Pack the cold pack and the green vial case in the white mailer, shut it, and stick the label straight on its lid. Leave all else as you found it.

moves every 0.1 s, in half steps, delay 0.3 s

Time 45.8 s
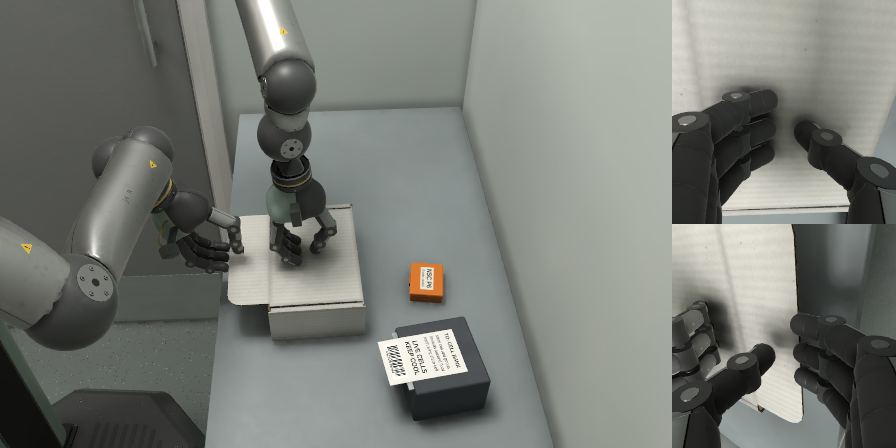C545 R453711446555584504417555493013t500484645i523514646m500515646r477514647e432638366 L485709450509600501599491507012t500517645i523486646m500487646r477487646e460591504

R510540497501500488500
R512534497501500488500 Lm500497502
R512526497501500488500 Li500497502r500492504
R504520497501500488500t500504499
R495512495500500486500t500505500
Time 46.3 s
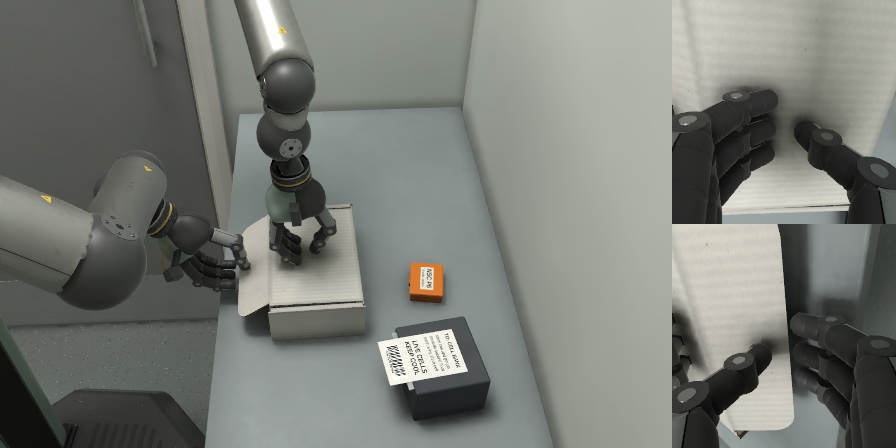C545 R455721446564577505424564494016t500481645i523514646m500514646r477514647e438631374 L485708450509600501599491507012t500517645i523487646m500487646r477487646e460591504

R482508496500500480500t500505500 Lm500496502
R472496495503500476500t500506500 L498508500r500491503
R470472496503500476500 Li500497501r500491503
R472456497503500478500 Li500497501m500496501
R480468498502500486500
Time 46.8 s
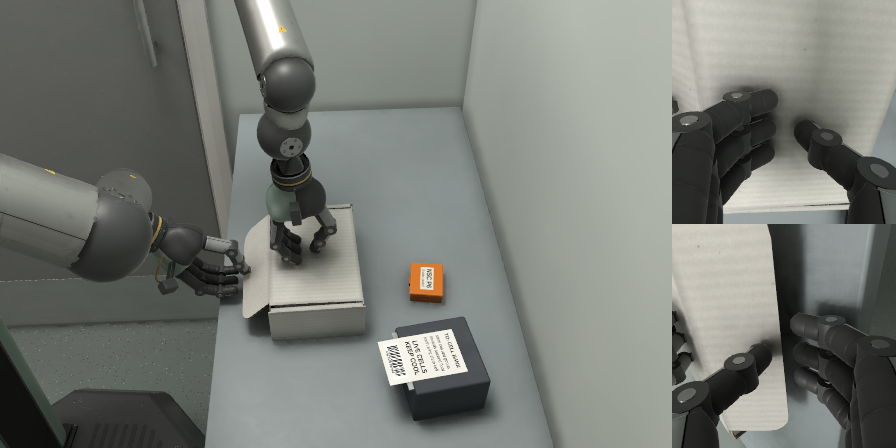C545 R453723446575566506435575494015t500482645i523514646m500514646r477514647e437630380 L485708450508600501599492507012t500517645i523486647m500487646r477487646e460591504

Rt500499500
Rt500497500
hold
Rt500502500i500499500m500499500r500497499
R494500497i500496500m500496500r500496499
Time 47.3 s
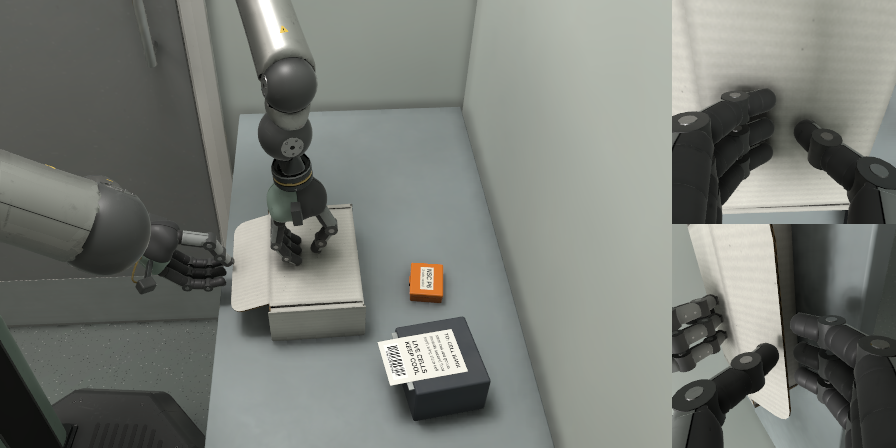C545 R449716445584553507447585496011t500486645i523514646m500515646r477514647e436631382 L486708450509600501599491507014t500517645i523485647m500485647r477485647e460591504

R494502497500502498500t500506498i500498500m500498500 Lm500498501
R498502500t500501500r500499500
R506500501500500500500 Li500499500
R512500499t500506498i500497499m500497499r500497499
R514500500t500500501i500499500m500499500r500499500
R514502500t500502499 L496498500r500493502
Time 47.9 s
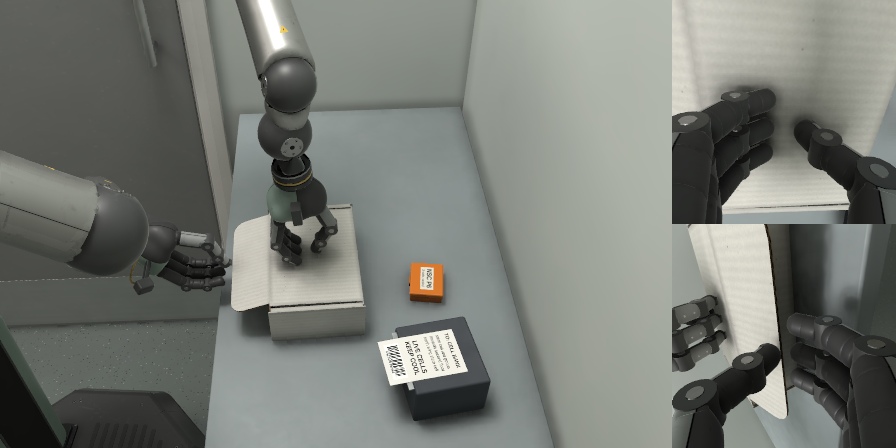C545 R448717445585553506448585496006t500489644i523512646m500512646r477511646e435632383 L486708450509600501599491507014t500517645i523485647m500485647r477485647e460591504

R512496499500500502500t500506498i500497499m500497499r500497499 L498488498502502502500
R506472499499500510500t500498501i500500501m500499501r500500501 L506472499501502506500i500501500m500499500
R504446499497500522500 L520462498499500508500m500501499r500500499
R506428499498500530500m500500501r500501501 L546470502499498508500m500502499r500505498
R510420501498500532500 L566482502501500508500r500506498
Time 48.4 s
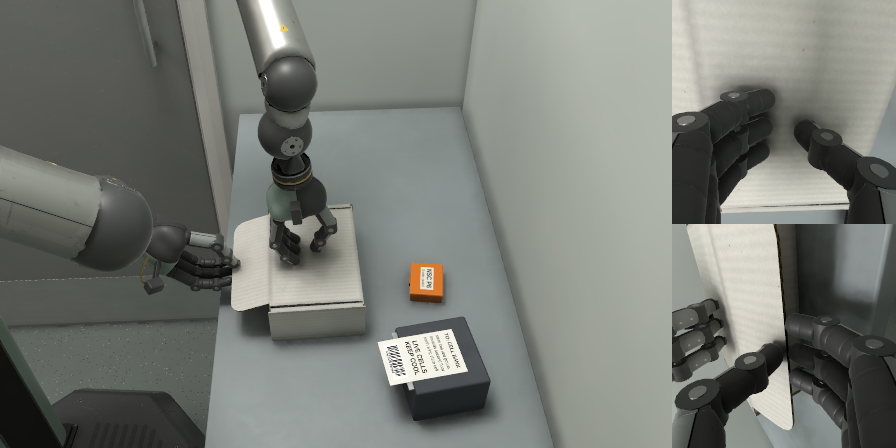C545 R452716446584555506446584495000t500492643i523510646m500510646r477509646e437630380 L486707450507600501600493506015t500517645i523484647m500484648r477480649e461589504

R518422502498500530500t500499500 L564494502501500508500
R524424501498500530500e414574443 L556500503499500506500
R524432501499500528500e398574475 L544510503499500506500
R524440501497500524500e399564518 L536522504500500504500
R522458501498500520500 L524522503500500502500
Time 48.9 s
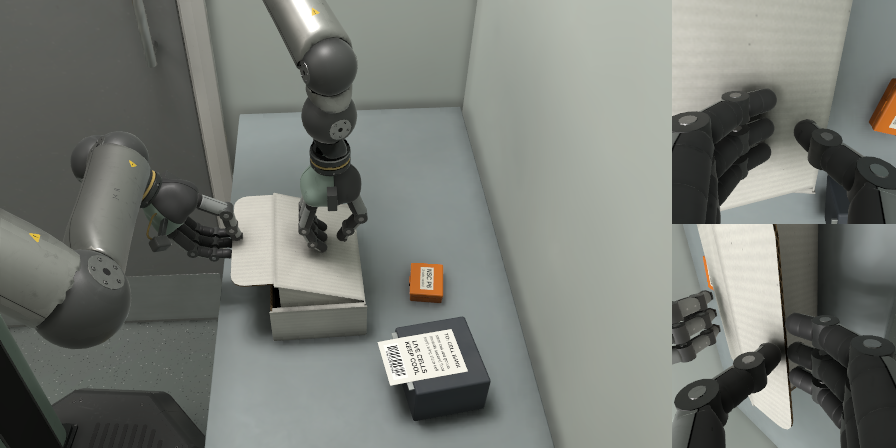C545 R456697446565576505424565494004t500488645i523511647m500510647r477510647e425644359 L500702451499600501600501507014t500517645i523486647m500485647r477485647e462588497

R514486500498500516500 L512512501
R504508500500500502500
R498524504502500484500
R498534502504500470500
R500536498504500464500
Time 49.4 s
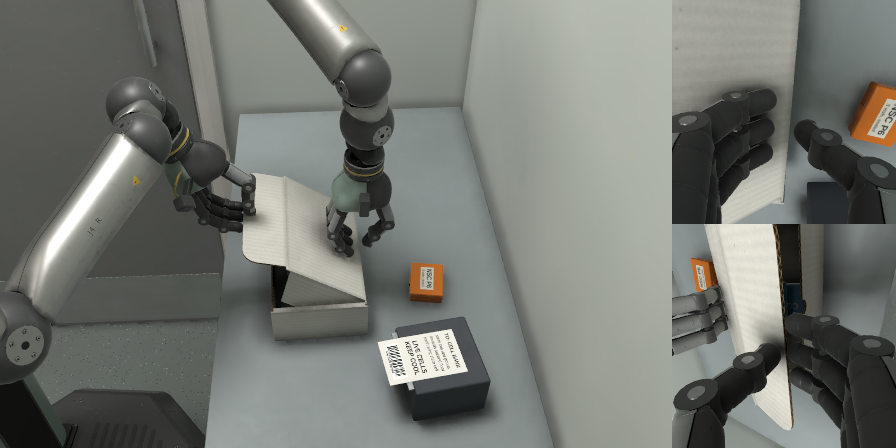C545 R461687446549587504413549493004t500488645i523511647m500510647r477510647e406654365 L508705451496600500600504506013t500517645i523486647m500485647r477485646e463591490

R505536495503502462500i500499499m500499499r500499499
R508536497503502460500
R510538497503500458500i500498499 Li500498500r500498501
R517536496502500468500t500499501 Lm500498501
R521534496502500482500i500499500 L496498500i500499500
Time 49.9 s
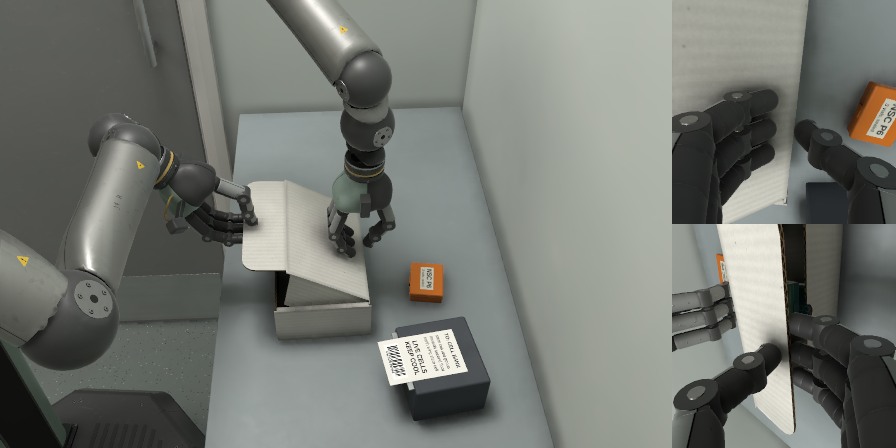C545 R462695447572569506431572495004t500489644i523511647m500511647r477511647e439631363 L508706451496600500600504506012t500517645i523487646m500487646r477487646e463591490

R520528498500500496500 Lr500498501
R522524499499500506500r500499500 Lr500498501
R524520499499500510500
R526516499499500510500e504494502 Lm500498500
R518510500e503494504 Lr500497501
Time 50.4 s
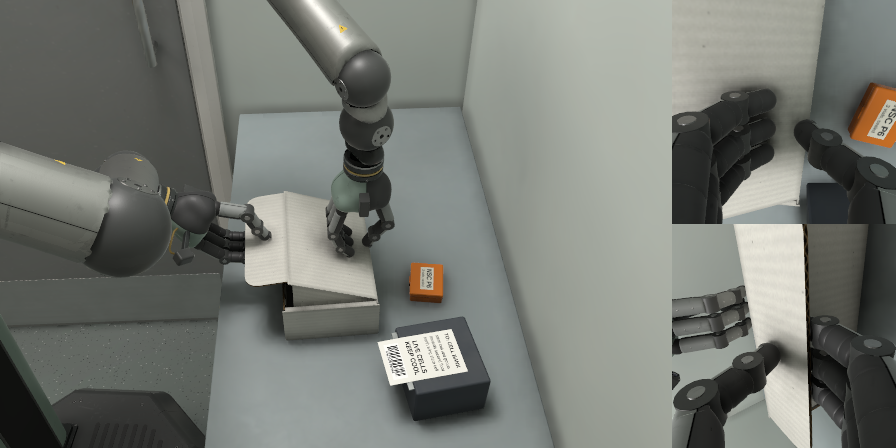C545 R467703447584554506446584496005t500488645i523510647m500510646r477510646e444623374 L507705451497600500600503506012t500517645i523485646m500486647r477486646e463591491

R510502501m500498499r500498499
R502500500500500502500 Lm500498501
Ri500498499 Lm500498501r500496502
Rr500498499
R498498498 L498498500r500495502
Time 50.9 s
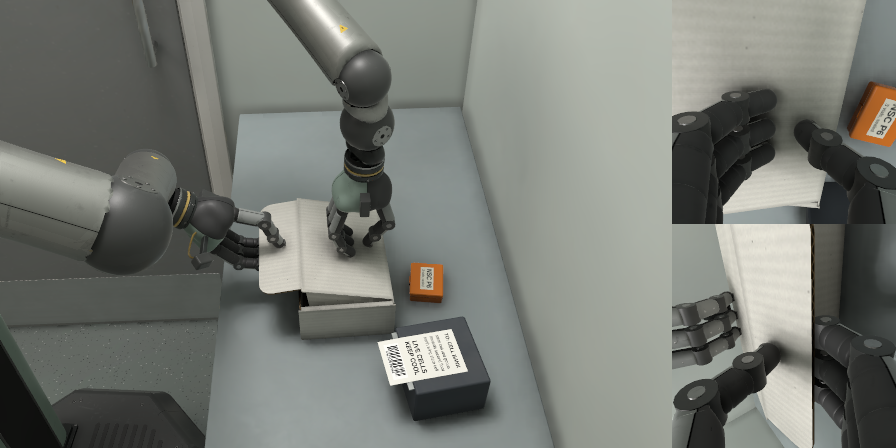C545 R471707447581558506442581495005t500488645i523511647m500511647r477511647e444622375 L508705451497600500600503506013t500517645i523486646m500486646r477487646e463591491

Rm500497499 L500492500
R490500499i500498499r500497499 L508490499500498498500
R480500498m500497500r500497500 L516492500500498496500m500501500r500499500
R468498496 L522496501501498494500r500502499
R462498495t500501500 L524500501501498492500
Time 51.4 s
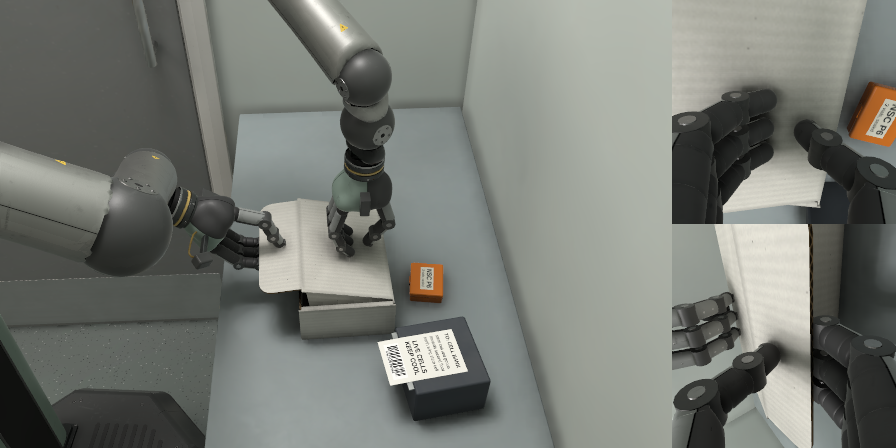C545 R471706447581558506442581495005t500488645i523510647m500510646r477510646e444623374 L508705452496600500600504507014t500517645i523486646m500485647r477483648e463590491

R462500495 L522504501r500502499
R466500496t500502499r500499499 L520504500500500496500
R474500497t500503499m500499499 L516504500500500496500
R482498498 L510502499500498496500
R490498499t500503499 L504500500
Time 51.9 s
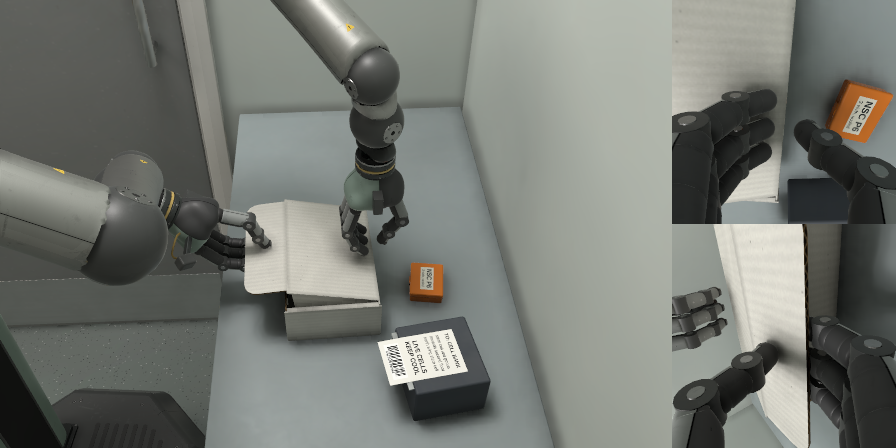C545 R463707446581559506442581495005t500487646i523510646m500509647r477509647e442626374 L515705452501600501600499508013t500517645i523486646m500486647r477485647e463592487

Rm500499499r500499499
Rt500504498i500498500
hold
Rt500503499i500499500m500500499r500501500
Rt500499499i500504500m500504500r500504500 L496500498
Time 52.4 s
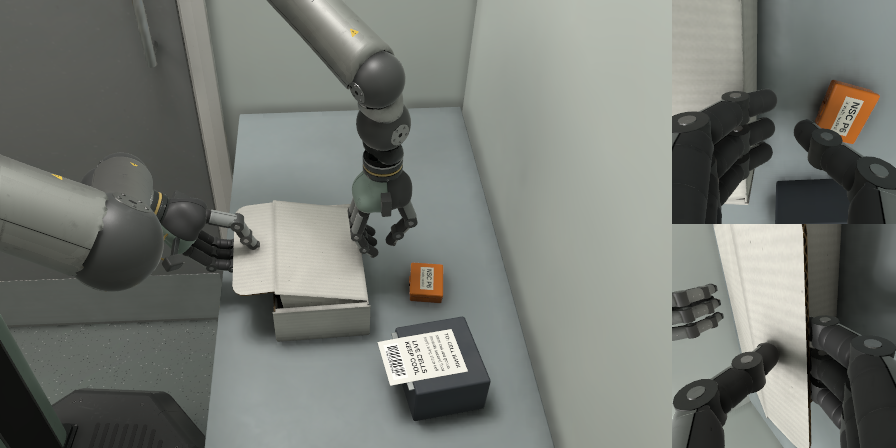C545 R460707446581559506442581495005t500488645i523510647m500510646r477510646e441627373 L517706452503600501600497509013t500517645i523486646m500486647r477485647e463593486

Rt500498499m500505500r500505500 L496504498
Rt500497499i500505500m500505500 L496508500
Ri500503500m500502500 L496510500
R496498500t500498500i500501500 L496512498
R494498499 L496512498
R490498497t500499501 L496510498
R486498496 L496506498500500498500
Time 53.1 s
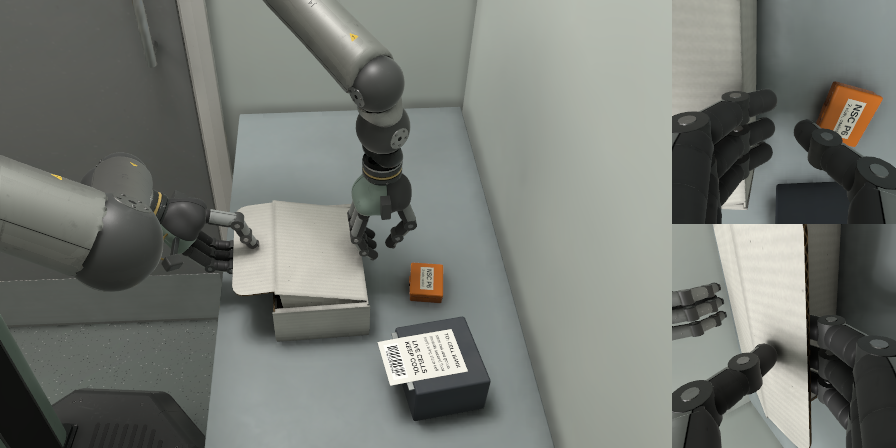C545 R460707446581559506442581495012t500485644i523515647m500515646r477515646e441627373 L517708452503600501600497509013t500517645i523486646m500486647r477485647e462595485

R480498496 L496504498
R474498495502500502500
R472498495501500508500
R474496495499498512500
R480496496499498512500
